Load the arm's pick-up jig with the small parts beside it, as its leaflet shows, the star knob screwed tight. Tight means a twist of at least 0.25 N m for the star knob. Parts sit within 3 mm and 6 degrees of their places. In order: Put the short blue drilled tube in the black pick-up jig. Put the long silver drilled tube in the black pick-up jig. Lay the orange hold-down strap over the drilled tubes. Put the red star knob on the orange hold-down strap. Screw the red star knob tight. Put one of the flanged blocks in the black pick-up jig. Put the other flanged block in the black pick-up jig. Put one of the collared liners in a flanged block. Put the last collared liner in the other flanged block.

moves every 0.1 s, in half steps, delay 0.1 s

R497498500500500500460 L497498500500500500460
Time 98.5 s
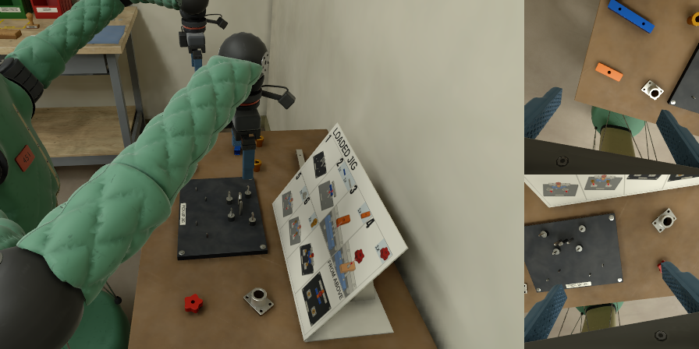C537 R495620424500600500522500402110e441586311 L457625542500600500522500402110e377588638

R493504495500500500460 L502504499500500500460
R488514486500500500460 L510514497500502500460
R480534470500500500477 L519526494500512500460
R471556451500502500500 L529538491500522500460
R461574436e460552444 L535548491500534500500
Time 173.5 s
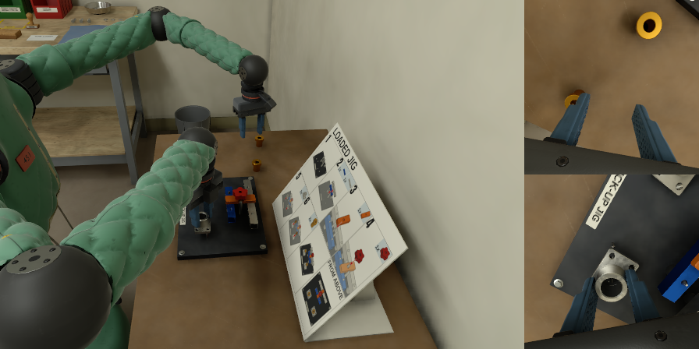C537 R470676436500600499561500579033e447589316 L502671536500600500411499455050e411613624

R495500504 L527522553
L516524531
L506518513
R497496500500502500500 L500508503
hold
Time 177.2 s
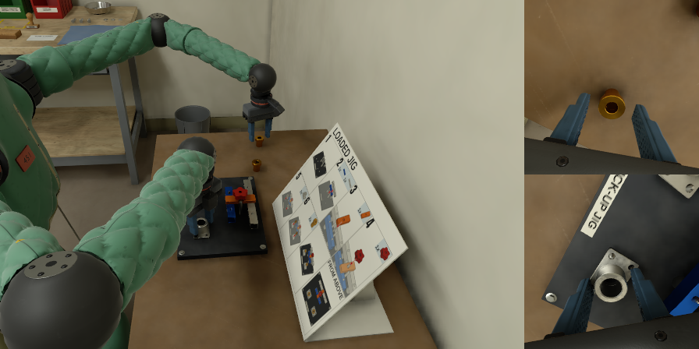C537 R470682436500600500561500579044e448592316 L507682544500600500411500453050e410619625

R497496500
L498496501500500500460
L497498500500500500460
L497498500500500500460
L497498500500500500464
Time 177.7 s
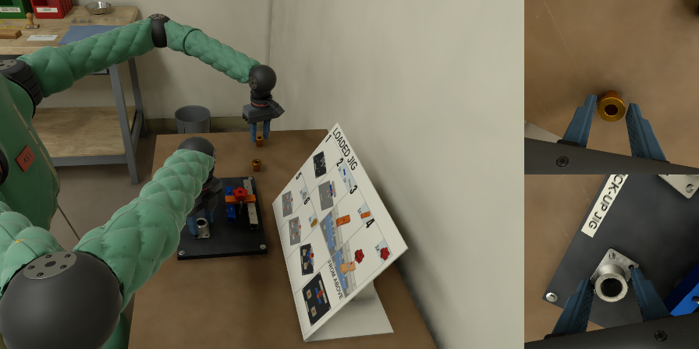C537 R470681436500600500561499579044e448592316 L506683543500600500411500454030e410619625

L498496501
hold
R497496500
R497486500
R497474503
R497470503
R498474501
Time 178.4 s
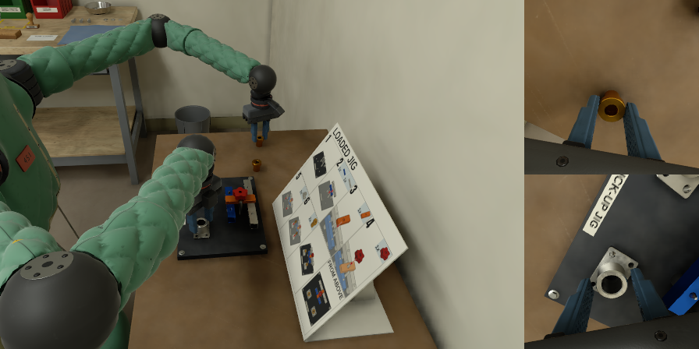C537 R470678436500600500561499579044e447591315 L507682544500600500411500454029e410619625

R497484500
hold
hold
hold
R498486501 L497484500
R500470500500498500506 L497470500
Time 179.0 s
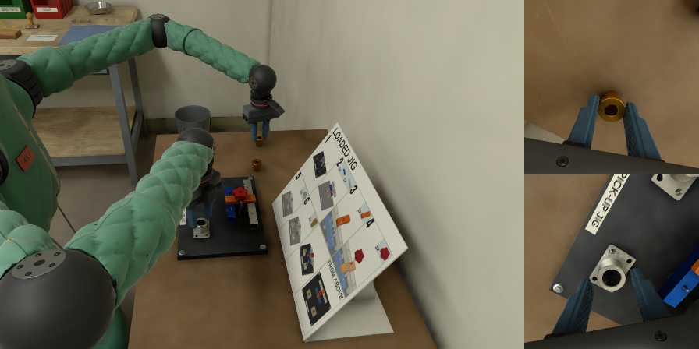C537 R469676436500600500561500579044e447590315 L507682544500600500411500454029e410619625

R503450495e493482501 L493448492e506480492
R511436488 L487434482e509474489
R530434474 L474436457e512476487
R553444457 L460450432e520480480
R574462442 L450468411500500500500e528484474
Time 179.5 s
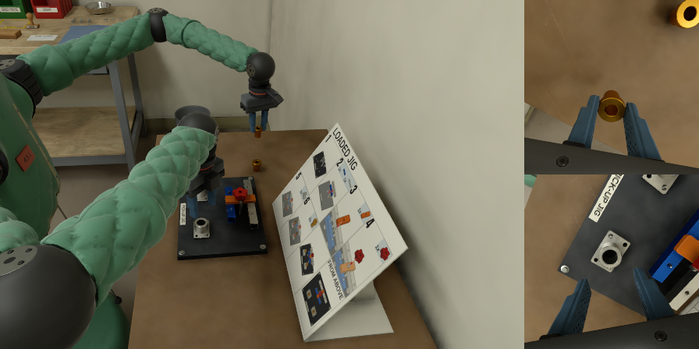C537 R474662432500600501560499580050e440587310 L503669537500600500411500453029e411612624

R586480431 L442484399
R586494431 L439496395
R582496435 L437498393
R569496446e499510496 L439498395e544494457
R553496460 L438496397e545490454
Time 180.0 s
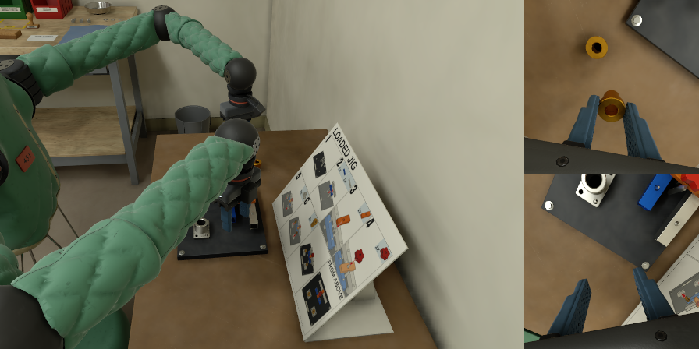C537 R496659415499600501560499580050e435593303 L488667510500600500412500453029e420609615

R533496474 L438496397e548492448
R520498483 L437498396e553496439
R508498493 L442498402e552500437
R502496499 L444500403e550500436
L452504420e543500442
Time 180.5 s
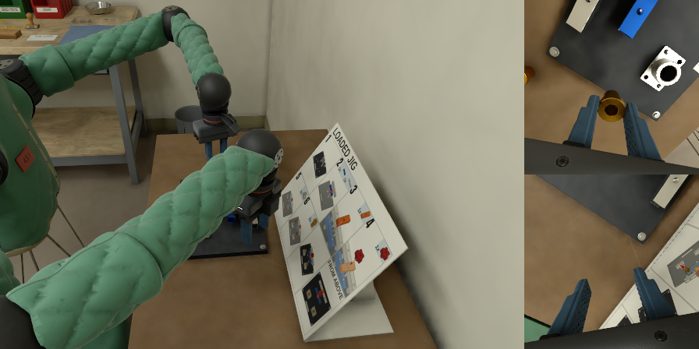C537 R503659409500600501560500580050e435593303 L472667483500600500412500453029e432606600

L462504440
L476506463
L485506479
L492504494
L496500498
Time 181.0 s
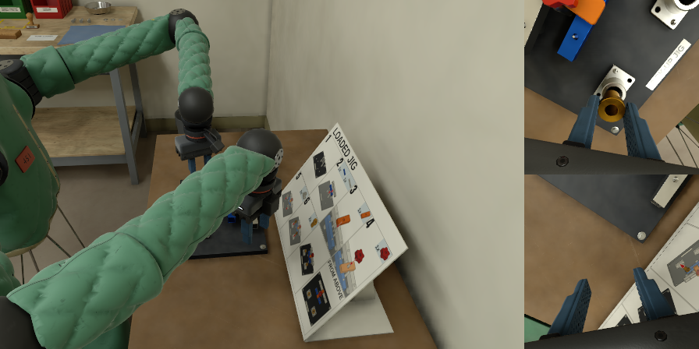C537 R504659409500600501560499580050e435593303 L465669471500600500412500453029e436606593

L497498500
hold
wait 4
R497496503
R495496504 L497496503
hold
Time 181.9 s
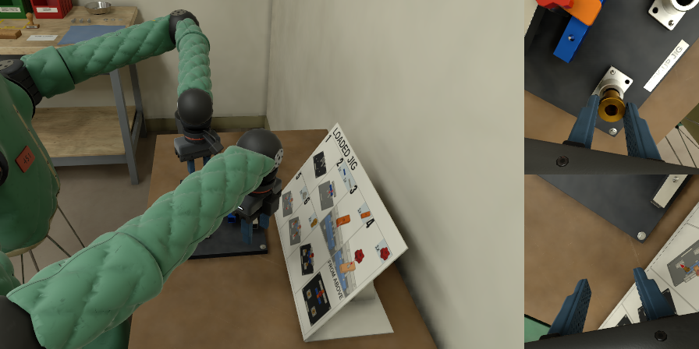C537 R503659409500600501560499580050e435593303 L465669471500600500412500453029e437606593

R497496503
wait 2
L496500501
L496502501
L497504503
L497506503
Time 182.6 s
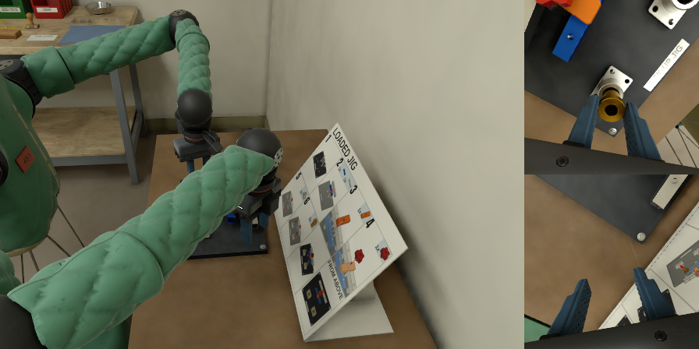C537 R503659409500600501560499580050e435593303 L465670471500600500412500453029e437606593

L498508501
L498508501500500497500
L498508501
L497508503
L497508503
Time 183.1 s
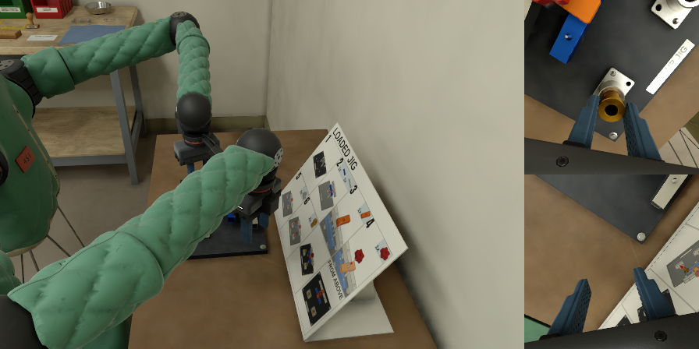C537 R503659409500600501560499580050e435593303 L465673471501600500412501453029e437608593

L498508501
L498508501
L497508503
L496508501
L496508501
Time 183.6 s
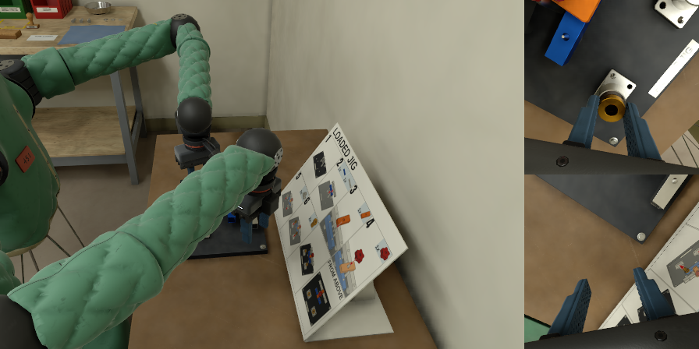C537 R503659409500600501560499580050e435593303 L465676471501600500412501453029e437610593

L498506501
hold
hold
hold
L496500501500500500511
hold
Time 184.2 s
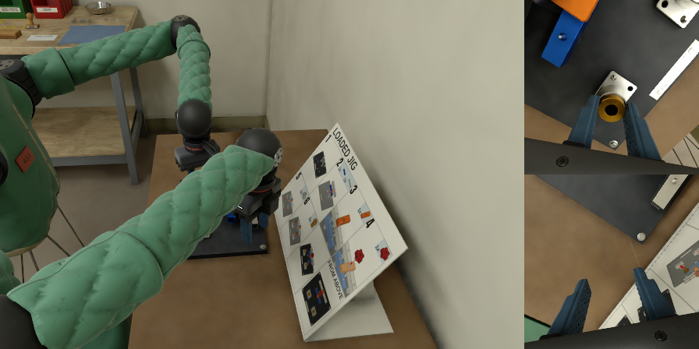C537 R503659409500600501560499580050e435593303 L465677471501600500412501453029e437611593

hold
L498498501
L498490501
L498480501
L508476512500500500510
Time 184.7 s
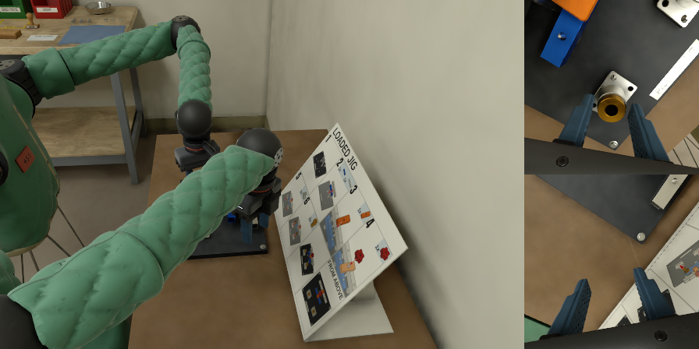C537 R503659409500600501560499580050e435593303 L465676471501600500412501453040e437610593

L528476529e490496513
L550482552e482500526
L570488569e479508531
L582494580e477514535
L587494586e479516531
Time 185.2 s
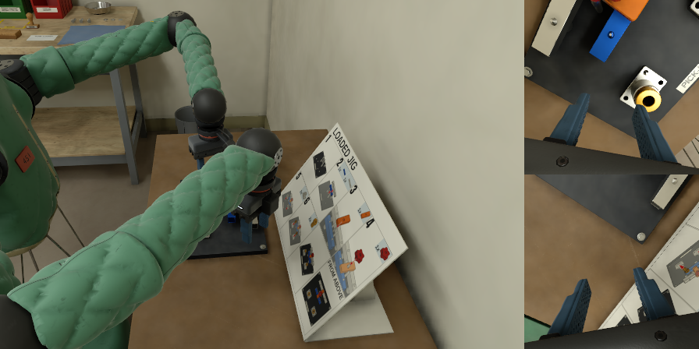C537 R503659409500600501560499580050e435593303 L475672480500600500411501454050e433609599

L587496586e484518524
L584500583e487514519
L574504574
L561512561
L542516543
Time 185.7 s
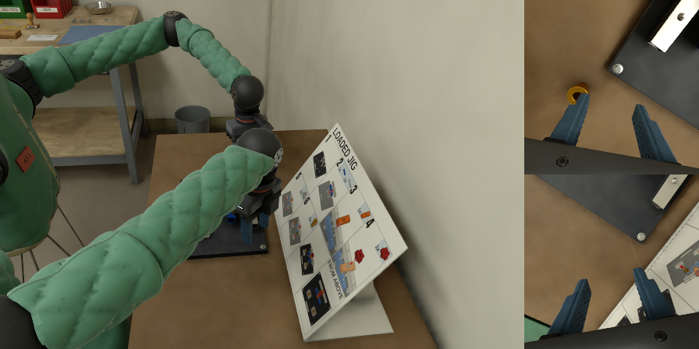C537 R503659409500600501560499580050e435593303 L500673503500600500412500453050e427612608

L522516523
L508510509
L500506503
hold
hold
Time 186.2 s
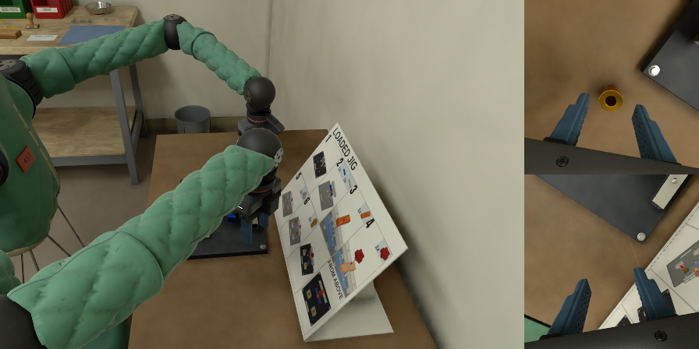C537 R503659409500600501560499580050e435593303 L504676508501600500411501453050e427614608

hold
L498510504500502500500
L498524507
L497528505
L497520503
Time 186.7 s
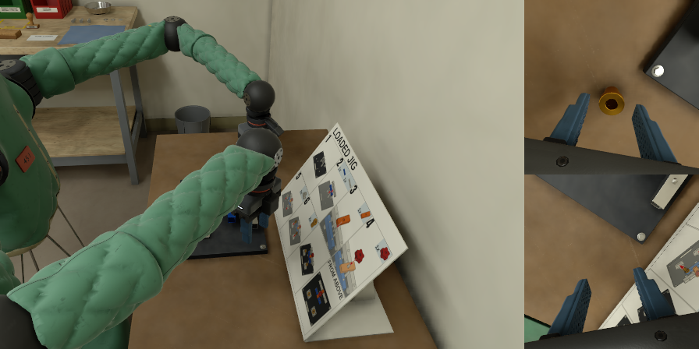C537 R503659409500600501560499580050e435593303 L504681508500600500411500454050e427617608

L498510501
hold
hold
L498496501500500500460
L498496501500500500460
L497498503500500500460
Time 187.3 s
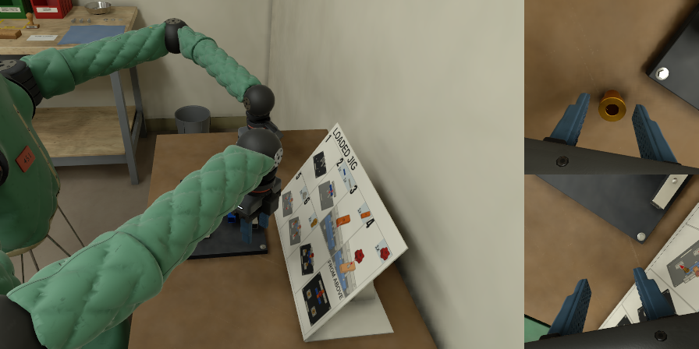C537 R503659409500600501560499580050e435593303 L505682508500600500411501454045e427618608

L496498501500500500466e508498491
Le508498491
hold
hold
hold
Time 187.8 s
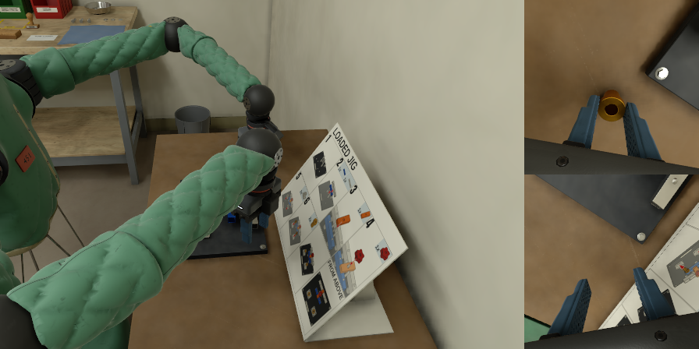C537 R503659409500600501560499580050e435593303 L504682508500600500411501454029e427617608

hold
L498486501
L498470501
L496446495
L491430487
L480428464
L469436442e524470464
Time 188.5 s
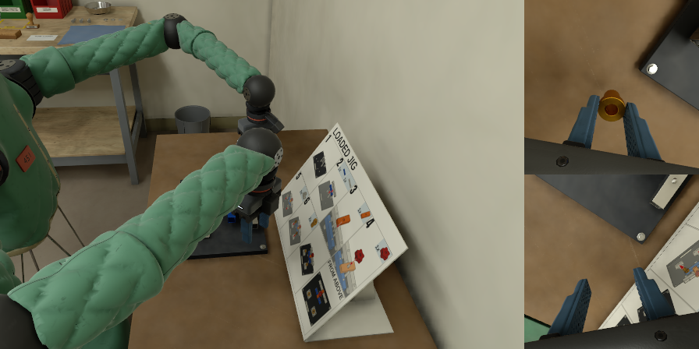C537 R503659409500600501560499580050e435593303 L504671506500600500411501454029e428611607

L458456415e533476453
L450478398e540486445
L446492394e544496438
L444496392498498501500e545496433
L446496394e544498431
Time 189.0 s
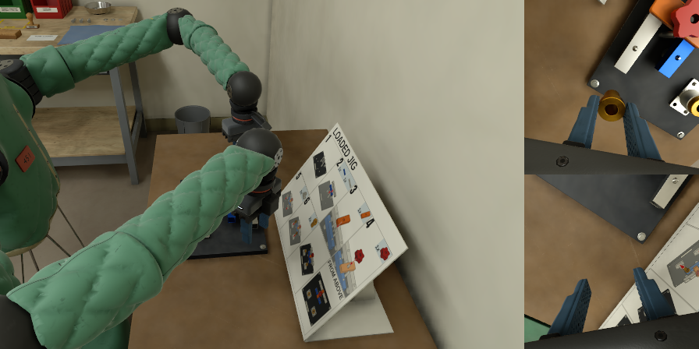C537 R503659409500600501560499580050e435593303 L493664484501600501411501454029e434606596

L444496392e546502424
L447496395e544502420
L446496391e543498415
L448500397e539498416
L451502403e536504416
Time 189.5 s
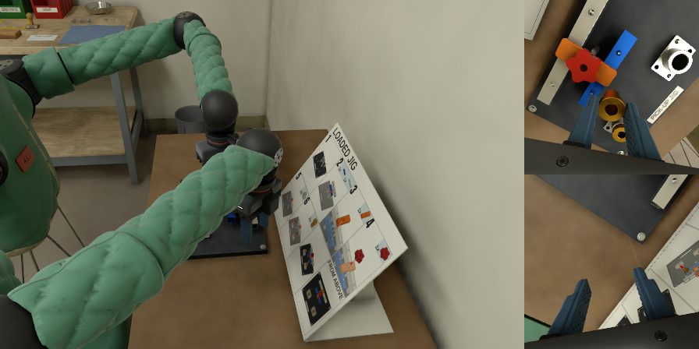C537 R503659409500600501560500580050e435593303 L478664453500600500412500453029e447602573

L459508422e529512430
L469514442e523516446
L480516464e516514463
L490514485
L495506497
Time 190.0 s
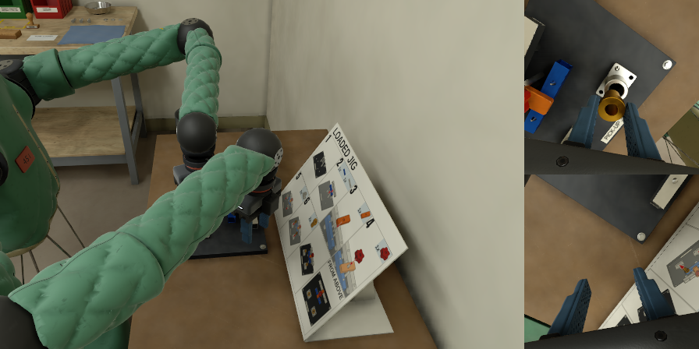C537 R503659409500600501560499580050e435593303 L470668437500600500412500453029e451603561

L497502500
L497498500
hold
hold
hold
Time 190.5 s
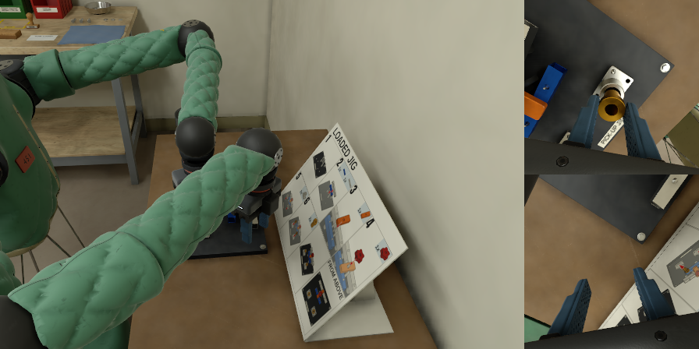C537 R503659409500600501560499580050e435593303 L470669436500600500412500453029e452604560

hold
L497500503
L495504504
L497508503
L498508501
L497508500
L496508501
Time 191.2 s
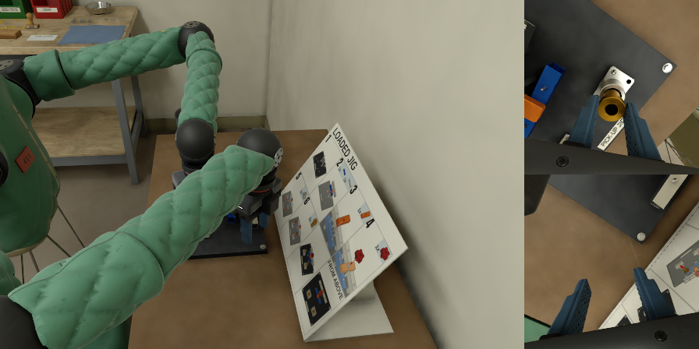C537 R503659409500600501560499580050e435593303 L470671436500600500412500453029e452605561

L497508503
L498508501
L498508501
L498508501
L497506503
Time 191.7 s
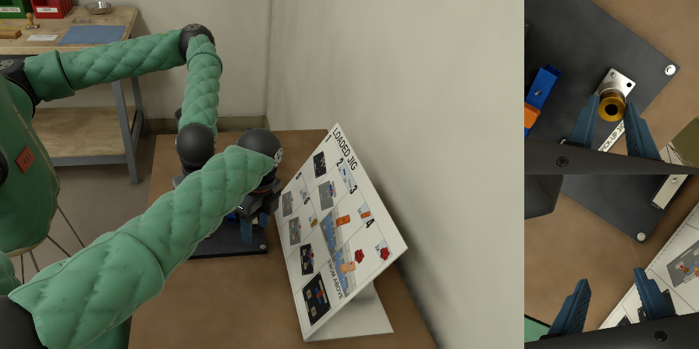C537 R503659409500600501560499580050e435593303 L470674436500600500412500453029e452607560

L497506503
L498508501
L498508501
hold
hold
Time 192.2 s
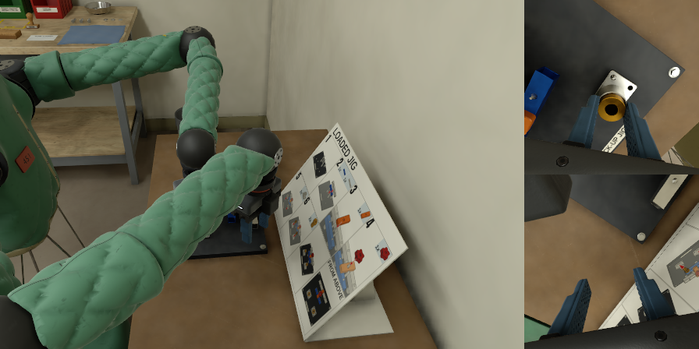C537 R503659409500600501560499580050e435593303 L470677436500600500412500453029e452609560

L497500503499500498511
hold
L497500503500500500500
hold
L497494500
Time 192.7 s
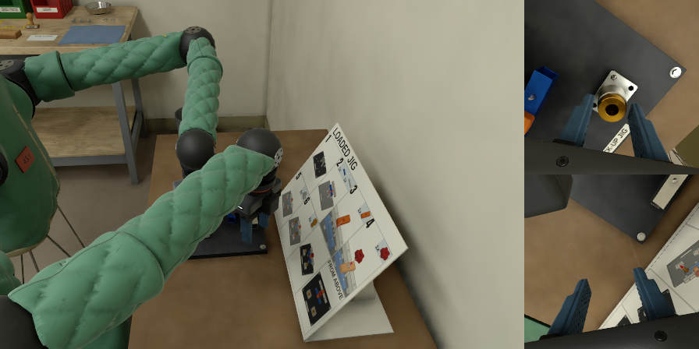C537 R503659409500600501560499580050e435593303 L470677436500600500412500453040e452609561

L497486500
L497472500500500500530
L497452503e497478497
L497432503e495468497
L498416501e493462495
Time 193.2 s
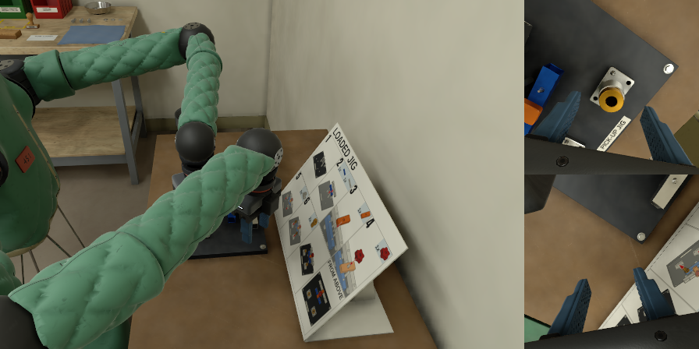C537 R503659409500600501560499580050e435593303 L470670436500600500412500453070e452606561

L497416500
L498424501
L496438501
L497458503
L498472501
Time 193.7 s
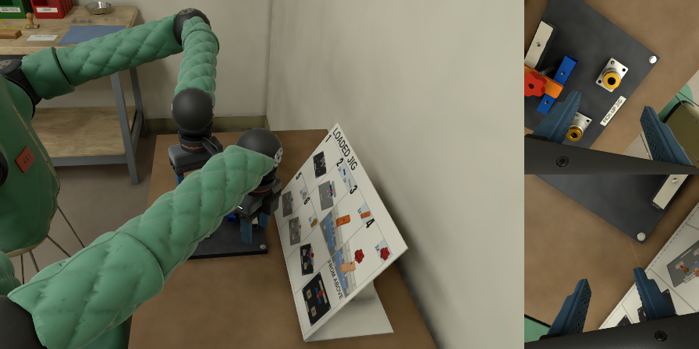C537 R503659409500600501560499580050e435593303 L469651436500600500412500453070e449595561

hold
hold
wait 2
L496496501
hold
hold
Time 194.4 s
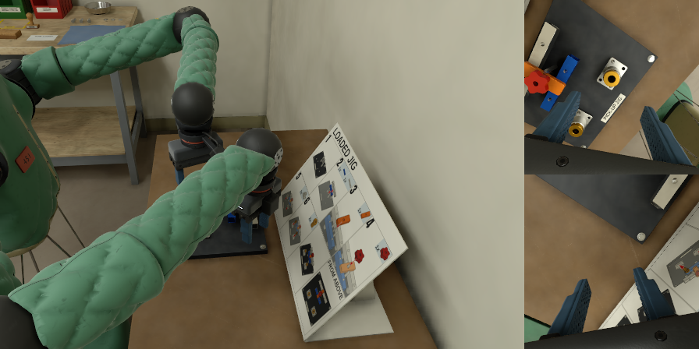C537 R503659409500600501560499580050e435593303 L469649436500600500412500453070e449594561

hold
hold
hold
hold
hold
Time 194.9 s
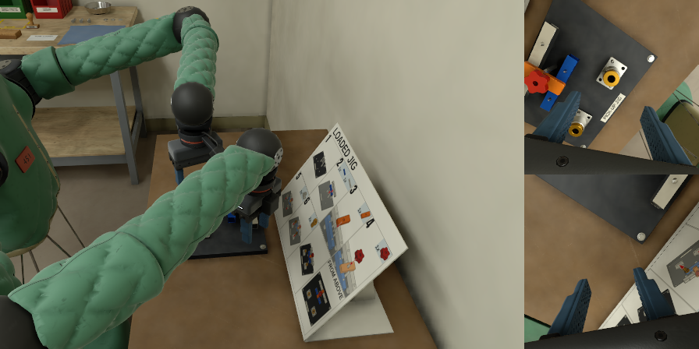C537 R503659409500600501560499580050e435593303 L469649436500600500412500453070e449594561

hold
hold
hold
hold
hold
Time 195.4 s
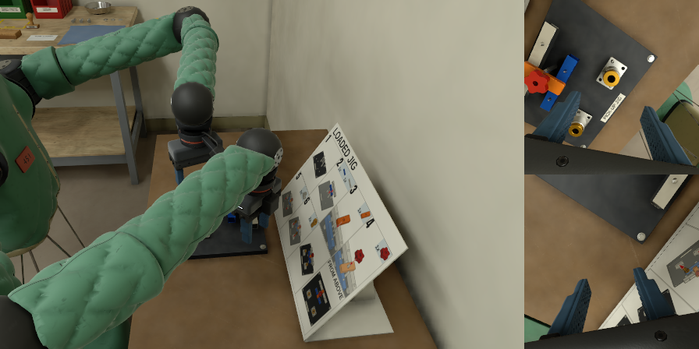C537 R503659409500600501560499580050e435593303 L469649436500600500412500453070e449594561

done
